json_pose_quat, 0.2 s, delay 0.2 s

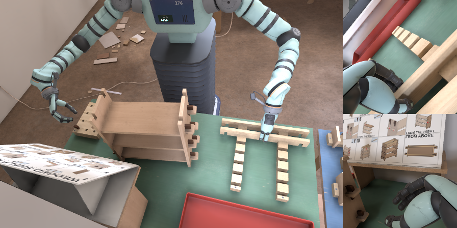R 593 -334 996, 1 78 -63, 100 0 2, 20, tips 12 23 105, 18 56 105, 3 56 105. L 482 426 837, 0 -1 -100, -100 4 0, 13, tips 13 -27 105, 18 -53 105, 4 -52 105. Base. Camera 991 298 1692, -53 -26 -81, -23 96 -15
{"right": {"position": [0.593, -0.334, 0.996], "rotation": [0.297, -0.636, -0.641, -0.310], "gripper": 0.020, "thumb": [0.012, 0.023, 0.105], "index": [0.018, 0.056, 0.105], "middle": [0.003, 0.056, 0.105]}, "left": {"position": [0.482, 0.426, 0.837], "rotation": [0.004, 0.694, -0.720, 0.003], "gripper": 0.013, "thumb": [0.013, -0.027, 0.105], "index": [0.018, -0.053, 0.105], "middle": [0.004, -0.052, 0.105]}, "base": [0.000, 0.000, 0.000]}

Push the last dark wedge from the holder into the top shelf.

{"right": {"position": [0.553, -0.405, 0.915], "rotation": [0.297, -0.651, -0.631, -0.301], "middle": [0.003, 0.056, 0.106]}, "left": {"position": [0.482, 0.427, 0.832], "rotation": [0.003, 0.694, -0.720, 0.002], "gripper": 0.000, "thumb": [0.013, -0.031, 0.104], "index": [0.018, -0.048, 0.105], "middle": [0.004, -0.049, 0.105]}}
